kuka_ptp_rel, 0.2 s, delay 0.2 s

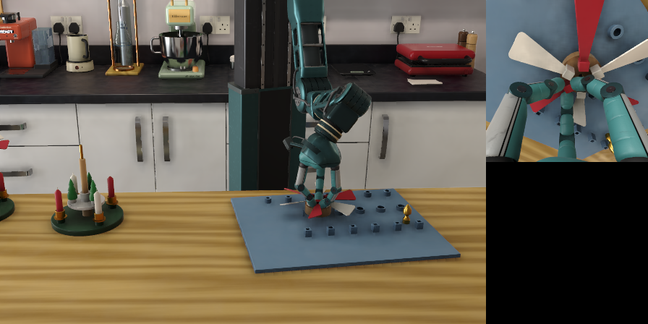R joints 11 16 93 -41 -100 -107, 452 -148 49, 1 -1 -100, 9 100 -1, 9, tips 0 -13 151, 12 7 151, -11 6 151. Torso joints 773. Base. Camera 1501 -802 600, -86 38 -35, 40 92 1

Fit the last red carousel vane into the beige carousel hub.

PTP_REL {A1 0.01, A2 0.23, A3 0.84, A4 -0.12, A5 -0.76, A6 -0.67}
GRIP(0.0)
